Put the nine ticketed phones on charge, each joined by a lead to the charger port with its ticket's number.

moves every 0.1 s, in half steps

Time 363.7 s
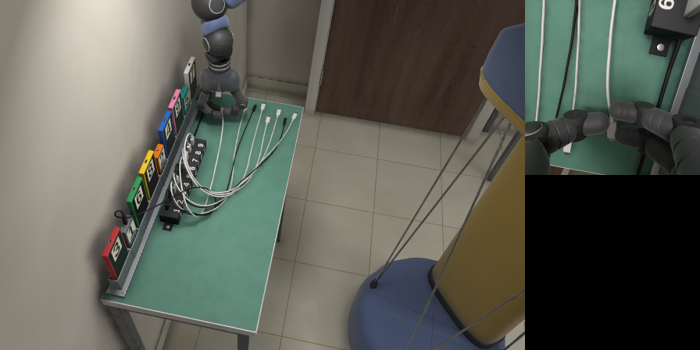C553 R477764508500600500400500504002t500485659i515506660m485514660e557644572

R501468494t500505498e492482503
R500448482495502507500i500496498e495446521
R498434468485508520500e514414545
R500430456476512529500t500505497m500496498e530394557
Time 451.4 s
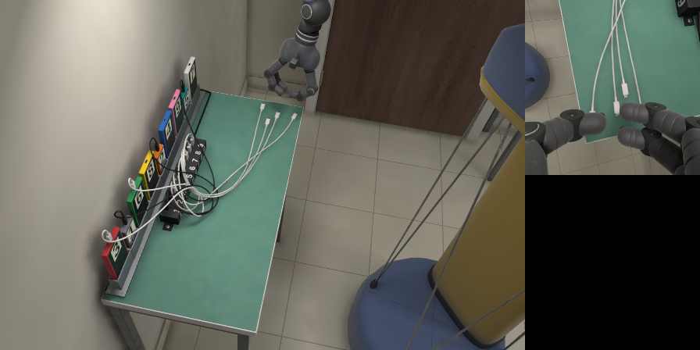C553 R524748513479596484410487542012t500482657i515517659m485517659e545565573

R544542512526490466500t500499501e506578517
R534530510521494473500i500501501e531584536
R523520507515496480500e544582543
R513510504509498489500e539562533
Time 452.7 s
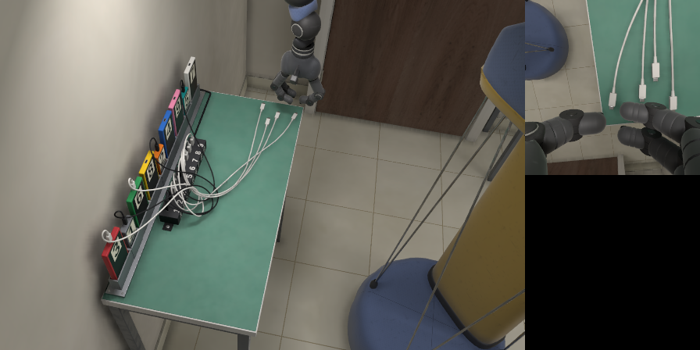C553 R533756516500600500406500535013t500481658i515517660m485517660e551584581

hold
hold
hold
R501506496e527534519
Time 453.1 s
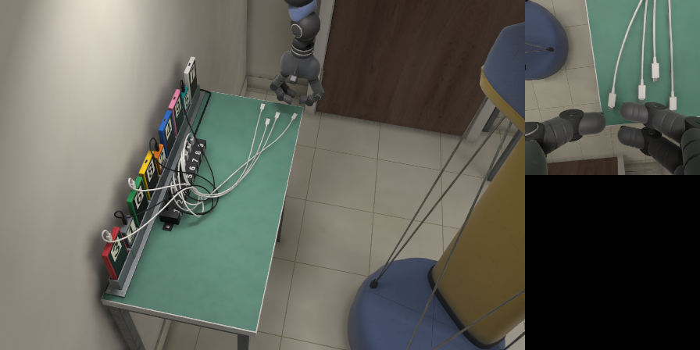C553 R532756516500600500406500535013t500481658i515517660m485517660e552584581

R501516494500502502500e557566535
R503524492501504504500e585594545
R503524492501504504500e588602543
R502526488501504504500
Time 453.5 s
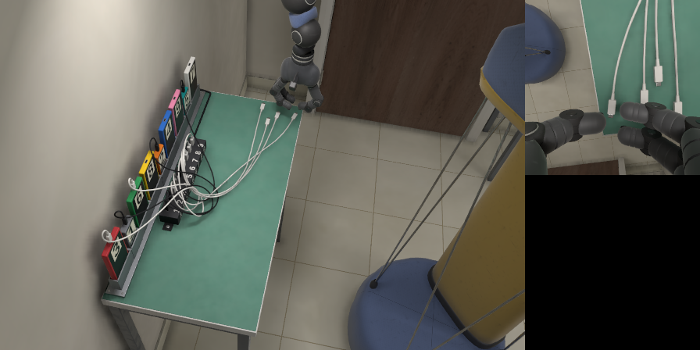C553 R532762514498600500407499537014t500481658i515517660m485517660e566600588

R500532486501504506500
R498538482501506506500
R500538486
R501528494
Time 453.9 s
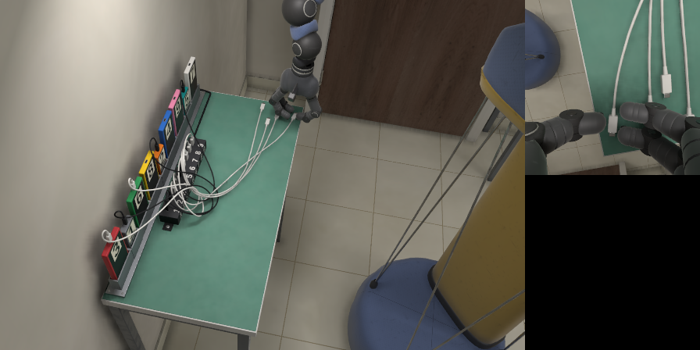C553 R531769511495600500408496540014t500481658i515517660m485517660e578619591

R502522498502500502500
R502516498
R504510497
hold
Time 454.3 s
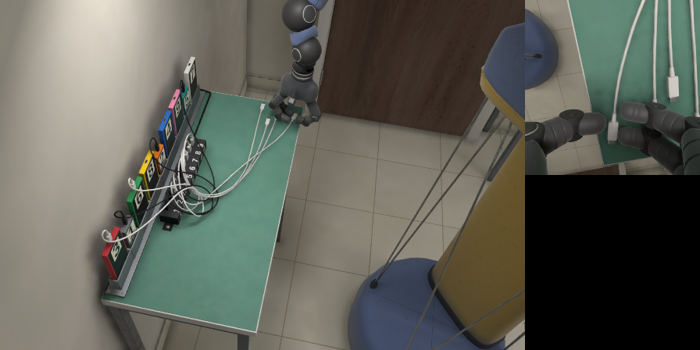C553 R531772511495600501408495540013t500482658i515517660m485517660e581625590

hold
Rm500501500
Rt500502501i500497500m500498500
Rt500504501i500495500m500495500
Ri500495500
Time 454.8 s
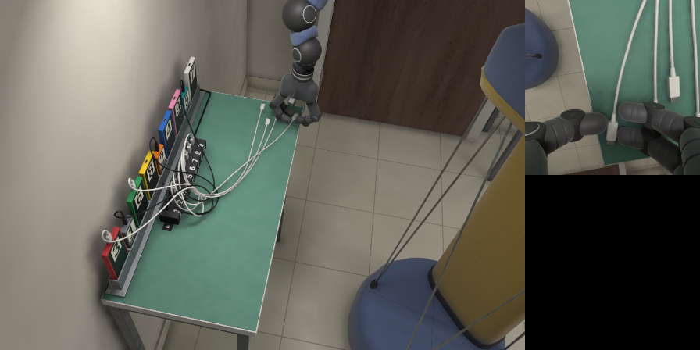C553 R531772511495600501408495540009t500484658i515515660m485515660e581625590

Rt500503501i500495500m500495500
Rt500498501i500495500m500501500
Ri500495500m500501500
Ri500494500
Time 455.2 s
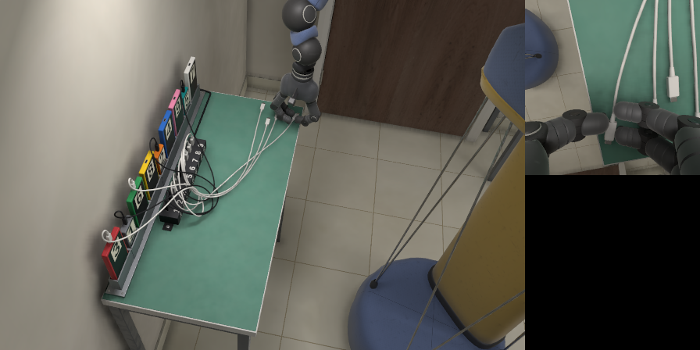C553 R531772511495600501408495540005t500484658i515510660m485514660e581625590

Ri500495500
Ri500495500
Rt500500501i500499500
Rt500503499i500498498m500498499
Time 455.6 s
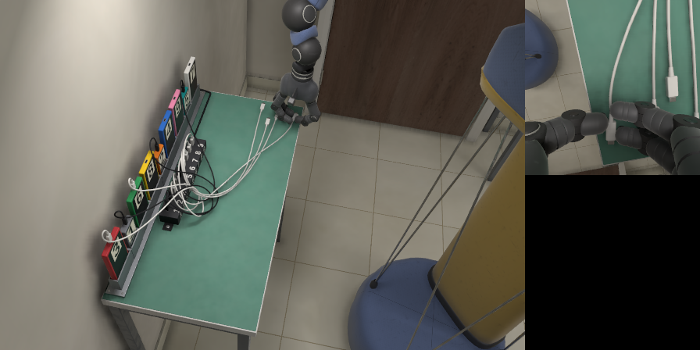C553 R531772511495600501409495540004t500484658i515507660m485514660e581625590

Rm500497499
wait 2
R502500500
R502492500
R502484500
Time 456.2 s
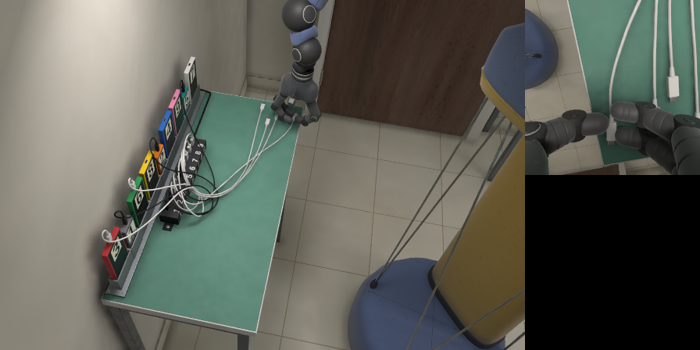C553 R531772511495600501408495540004t500484657i515507660m485514660e580625590

R502478500
R502476500i500497499
R502472498t500503499m500497499
R502468498t500504499i500497499
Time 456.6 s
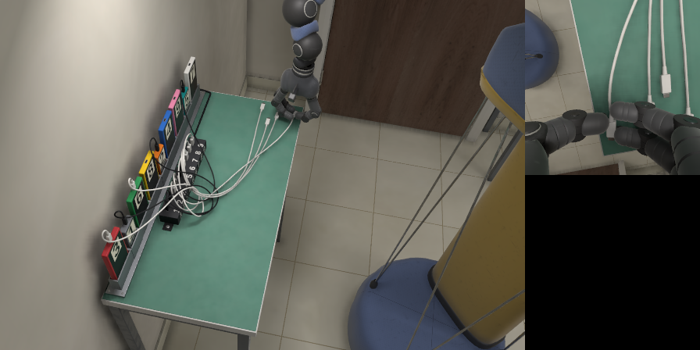C553 R531768511495600501408495540003t500485658i515506660m485513660e577619591

R502472500
R502482500i500496498m500496498
R504490499t500504498
Rt500505497
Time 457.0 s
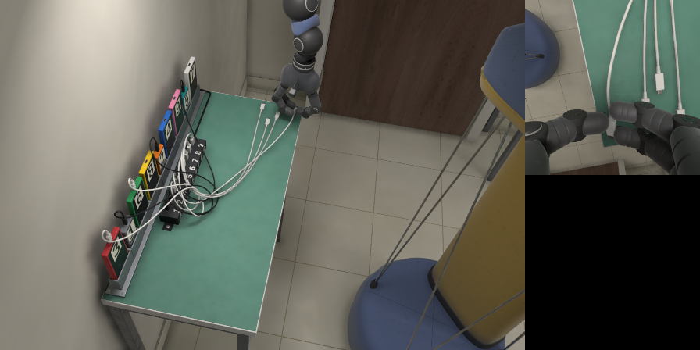C553 R531764511495600501408495540002t500485659i515505660m485512660e574613591

hold
hold
R499478496
R497462492m500496499
